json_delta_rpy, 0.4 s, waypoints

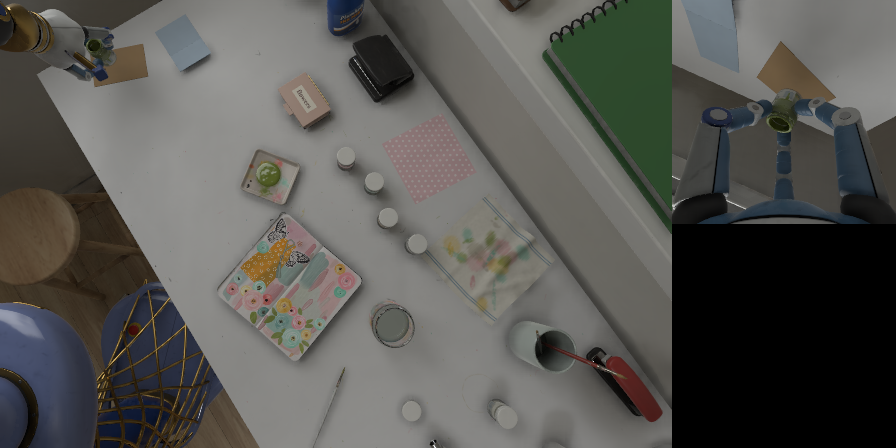R 733 56 85, 39 8 -92, -52 84 -15, 31, tips 0 -24 145, 21 11 146, -20 12 145. Camera 405 -499 759, 12 3 -99, 20 -98 0

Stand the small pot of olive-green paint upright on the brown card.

{"arm": {"position": {"x": 1.5, "y": 3.0, "z": 0.7}, "rotation": {"roll": -0.2, "pitch": -0.3, "yaw": 0.3}, "grip": 0.12, "thumb": {"thumb_x": 0.0, "thumb_y": 5.7, "thumb_z": -2.0}, "index": {"index_x": -7.6, "index_y": -3.6, "index_z": -2.9}, "middle": {"middle_x": 7.0, "middle_y": -5.0, "middle_z": -3.0}}}
